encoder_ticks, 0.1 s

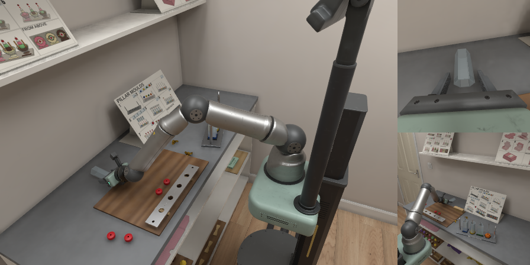R joints -27 61 5 80 -115 37 -44, 759 279 848, 86 -10 -50, -12 -99 0, 64. Torso joints 509. Camera -29 874 1671, 38 -73 -57, -90 -43 -5
1743,2737,2101,2960,740,2466,1547,64,509

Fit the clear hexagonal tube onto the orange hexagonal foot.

1743,2744,2101,2958,733,2467,1556,64,509
